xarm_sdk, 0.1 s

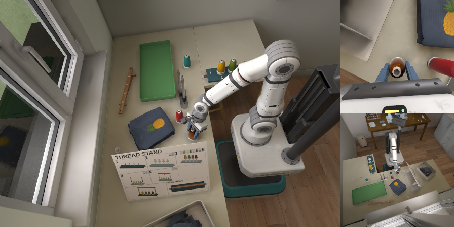R 403 -6 857, 26 16 -95, 52 -86 0, 43. Base. Camera 439 497 1907, 6 -52 -85, -99 7 -11
arm.set_servo_cartesian([402.7, -5.9, 857.3, -179.8, -17.5, 31.1])
arm.set_gripper_position(329)
base.move(0.0, 0.0, 0.0)

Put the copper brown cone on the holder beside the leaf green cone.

arm.set_servo_cartesian([395.9, -14.2, 882.1, -179.8, -17.5, 30.1])
arm.set_gripper_position(308)
base.move(0.1, 0.0, 0.0)
